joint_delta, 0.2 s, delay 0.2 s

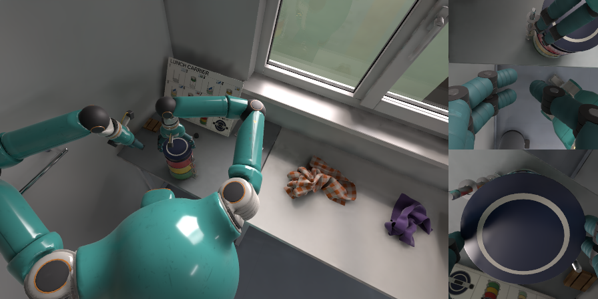R joints 86 58 -58 117 97 -99 8, 383 -141 207, 0 0 -100, 34 94 0, 115, tips 0 -67 146, 12 64 147, -12 65 147. L joints 109 50 -66 115 100 -82 129, 382 -1 303, 21 -23 -95, -78 -62 -2, 12, tips 0 15 145, 12 -14 147, -12 -14 147. Torso joints 483. Base. Camera -151 -88 997, 47 -24 -85, -41 -91 4

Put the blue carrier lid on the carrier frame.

R494498495503492504503485t500518503i500487502m500485503 L499500500500500500500499t500500500i500500500m500500500 B500500500
